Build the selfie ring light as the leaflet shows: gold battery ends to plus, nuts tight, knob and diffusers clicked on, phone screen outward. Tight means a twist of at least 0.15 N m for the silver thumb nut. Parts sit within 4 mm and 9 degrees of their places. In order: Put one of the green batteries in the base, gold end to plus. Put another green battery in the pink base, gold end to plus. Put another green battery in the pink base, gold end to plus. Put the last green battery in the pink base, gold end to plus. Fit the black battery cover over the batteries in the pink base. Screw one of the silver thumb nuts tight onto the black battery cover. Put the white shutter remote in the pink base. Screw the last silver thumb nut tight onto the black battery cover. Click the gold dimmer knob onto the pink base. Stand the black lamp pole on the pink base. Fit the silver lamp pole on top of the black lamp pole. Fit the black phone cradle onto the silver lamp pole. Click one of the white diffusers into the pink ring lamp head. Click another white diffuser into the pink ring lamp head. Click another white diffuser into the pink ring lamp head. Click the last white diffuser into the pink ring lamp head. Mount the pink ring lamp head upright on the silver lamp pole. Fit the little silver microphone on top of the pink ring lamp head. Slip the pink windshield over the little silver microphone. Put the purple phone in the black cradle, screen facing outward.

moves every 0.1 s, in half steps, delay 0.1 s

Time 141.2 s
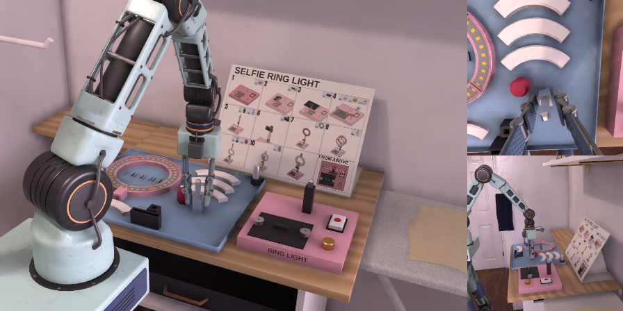C527 R487676540500600500599500485026e475542480

hold
hold
hold
hold
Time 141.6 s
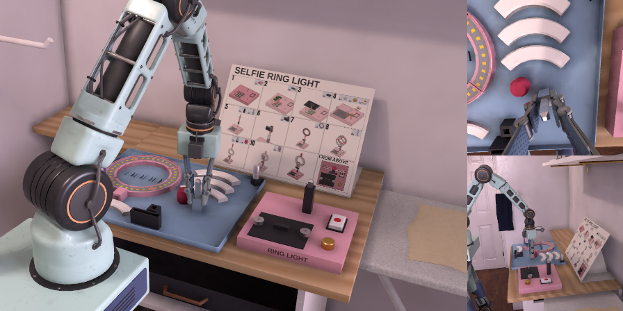C527 R487676540500600500599500485021e475542480

hold
R500488500
R502474500
R502464500
R510460498500502500500
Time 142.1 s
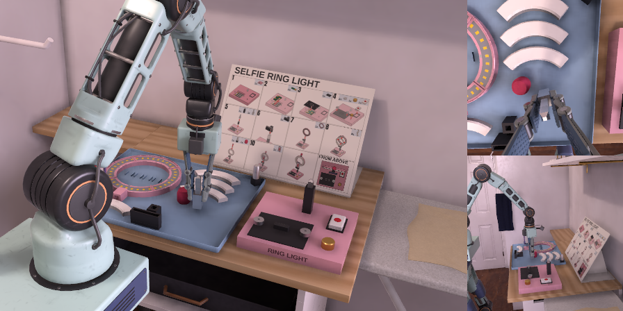C527 R487671540500600500599500485021e474540478

R542458497500504500500
R574458494500508500500
R596460492498510500500
R602460492498508500500
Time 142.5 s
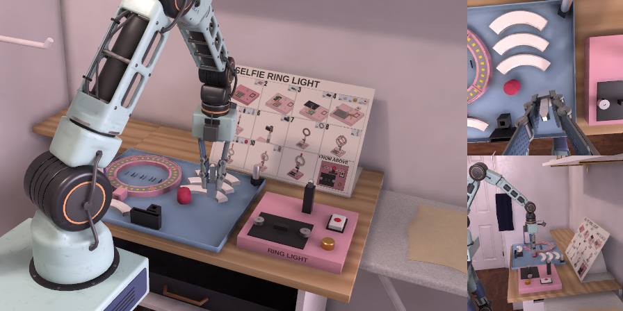C527 R501662539500600500598500480021e476539473

R604460494500508500500
R604462492500510500500
R604462492500510500500
R602460494500508498500
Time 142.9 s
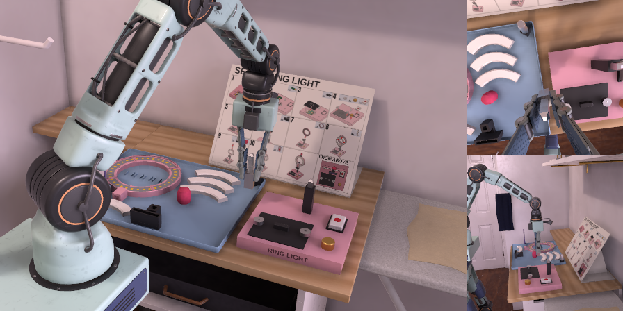C527 R524653537499600500596501474021e483542471

R602460492500508498500e540524495
R604460492500510498500
R598464494500510500500
R584470496500508500500
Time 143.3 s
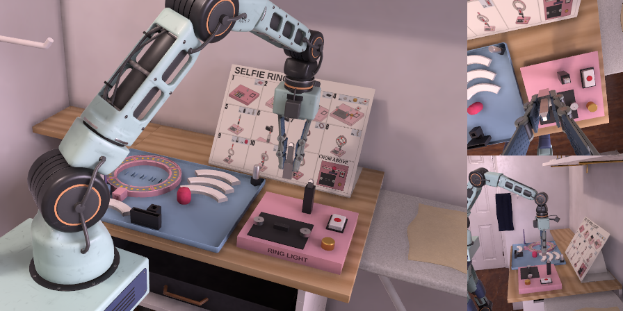C527 R546645536499600500594501467021e492549472

R560486495500506498500
R536502497
R514506500
hold
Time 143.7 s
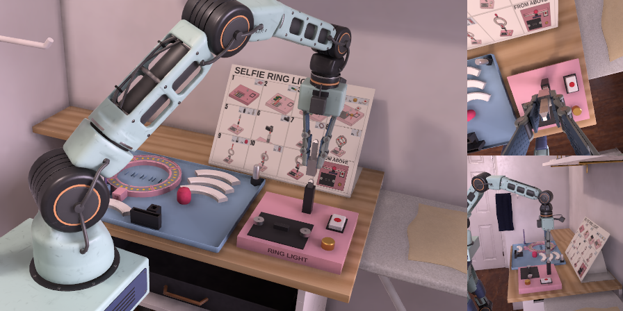C527 R555644535499600500594501465021e497553473

hold
hold
hold
R500514500
